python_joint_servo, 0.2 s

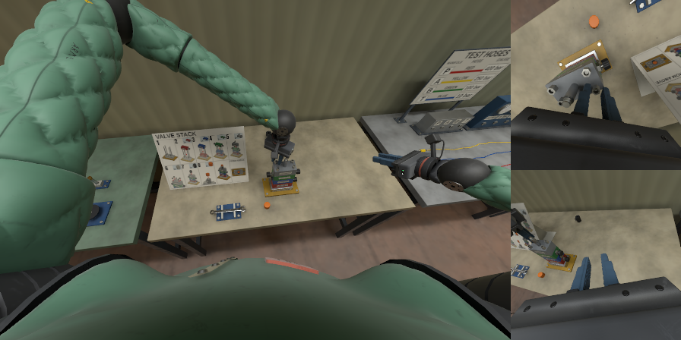R joints 83 105 -109 138 51 -18 -157, 527 -451 319, 72 39 -57, 48 -88 0, 20. L joints 103 12 -125 113 -91 55 -114, 595 -90 211, 0 0 -100, 51 86 0, 20. Torso joints 860. Base. Head 1 55. Camera 133 -6 808, 57 1 -82, 2 -100 0
right.servo_j([1.456, 1.825, -1.905, 2.405, 0.893, -0.311, -2.733])
right.gripper.move(0.020)
left.servo_j([1.794, 0.212, -2.187, 1.966, -1.584, 0.964, -1.987])
left.gripper.move(0.020)
torso.move(0.860)
base.move(0.000, 0.000, 0.000)
head.move(0.016, 0.962)

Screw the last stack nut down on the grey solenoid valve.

right.servo_j([1.460, 1.822, -1.916, 2.402, 0.878, -0.308, -2.722])
left.servo_j([1.784, 0.214, -2.184, 1.961, -1.589, 0.970, -1.509])
torso.move(0.864)
